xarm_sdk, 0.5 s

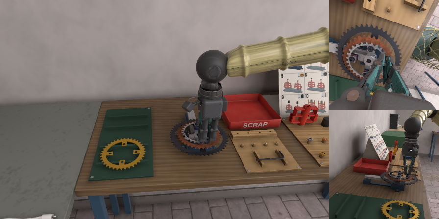R 631 -35 94, -1 -1 -100, -98 18 1, 8. Camera 119 229 558, 81 -20 -55, -25 -97 -2
arm.set_servo_cartesian([631.0, -35.2, 93.5, 179.4, -0.9, -100.4])
arm.set_gripper_position(58)

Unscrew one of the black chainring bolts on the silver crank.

arm.set_servo_cartesian([646.0, -25.1, 92.3, 179.6, 0.2, -39.3])
arm.set_gripper_position(0)
